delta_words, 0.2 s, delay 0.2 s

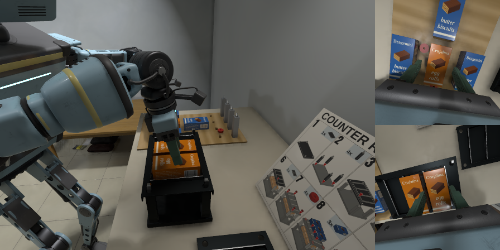R -33 296 403, 20 98 2, 10 0 -100, 58. L -100 409 833, 20 98 2, 9 0 -100, 77. Base. Camera 1307, -1 48 88, 100 2 0

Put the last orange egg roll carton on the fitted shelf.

R right 0 L down 39 near 1 tipaway 0 B500500500
